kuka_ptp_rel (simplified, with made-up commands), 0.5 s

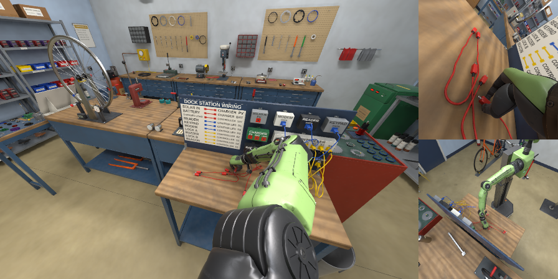R joints -51 79 60 17 69, 260 -707 16, -3 -27 -96, 100 -1 -2, 0, tips 15 36 124, 17 59 125, 6 44 72, -10 41 64. Torso joints 810. Base. Head -60 36. Camera 94 -76 702, 41 -70 -58, -86 -50 0

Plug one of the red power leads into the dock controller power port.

PTP_REL {A1 0.00, A2 0.06, A3 -0.17, A4 0.17, A5 0.07}
GRIP(0.0)
SET_middle({middle_x 0.1, middle_y 0.3, middle_z -4.0})
SET_ring({ring_x 0.0, ring_y 0.1, ring_z -4.5})
